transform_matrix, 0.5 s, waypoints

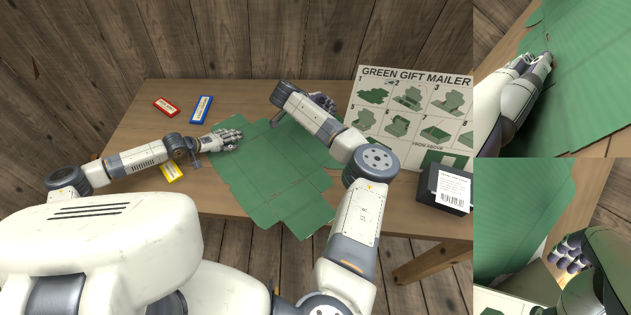R 691 -308 902, -20 -87 -45, 91 1 -42, 57, tips 15 11 124, 21 83 126, 4 83 125, -12 83 121, -28 85 109. L 621 79 756, 19 -20 -96, -65 71 -28, 33, tips 55 -104 74, 26 -147 93, 4 -158 96, -18 -148 93, -40 -123 85. Base. Camera 44 -145 1533, 58 17 -80, 15 -98 -10
right matrix: -0.371 0.906 -0.203 0.691 0.492 0.006 -0.871 -0.308 -0.788 -0.423 -0.448 0.902; gripper: 0.057; thumb: 0.015 0.011 0.124; index: 0.021 0.083 0.126; middle: 0.004 0.083 0.125; ring: -0.012 0.083 0.121; little: -0.028 0.085 0.109
left matrix: -0.737 -0.649 0.188 0.621 -0.675 0.709 -0.202 0.079 -0.002 -0.275 -0.961 0.756; gripper: 0.033; thumb: 0.055 -0.104 0.074; index: 0.026 -0.147 0.093; middle: 0.004 -0.158 0.096; ring: -0.018 -0.148 0.093; little: -0.040 -0.123 0.085
base: 0.000 0.000 0.000

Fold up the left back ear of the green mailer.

right matrix: -0.371 0.906 -0.204 0.691 0.492 0.006 -0.871 -0.308 -0.788 -0.424 -0.447 0.902; thumb: 0.015 0.011 0.125; little: -0.027 0.085 0.109
left matrix: -0.684 -0.707 0.178 0.594 -0.729 0.664 -0.166 0.079 -0.001 -0.243 -0.970 0.766; gripper: 0.027; index: 0.027 -0.142 0.099; middle: 0.004 -0.151 0.105; ring: -0.018 -0.143 0.099; little: -0.040 -0.123 0.086
